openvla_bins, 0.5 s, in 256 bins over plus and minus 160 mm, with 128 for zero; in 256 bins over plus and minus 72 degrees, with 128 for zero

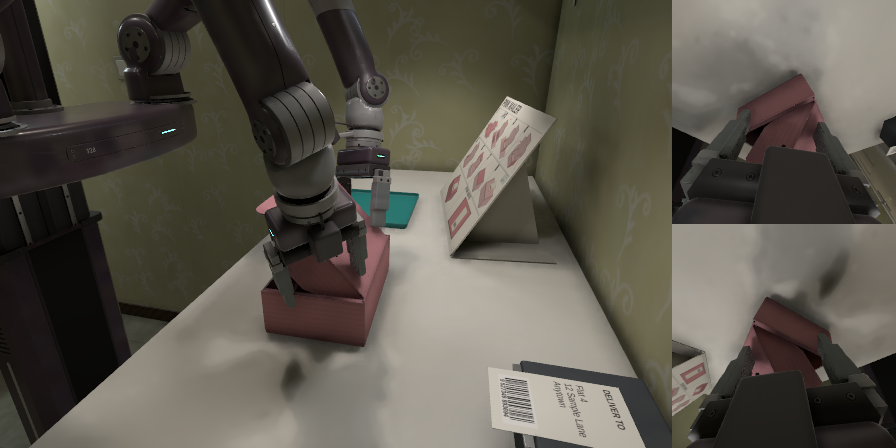R -16 71 541, 11 74 66, -89 37 -27, 91. L 41 -10 741, -6 100 5, 58 7 -81, 91. Base. Camera 365, -3 -93 -37

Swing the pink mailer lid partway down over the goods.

124 136 129 128 128 128 244 126 134 134 128 128 128 245 128 128 128
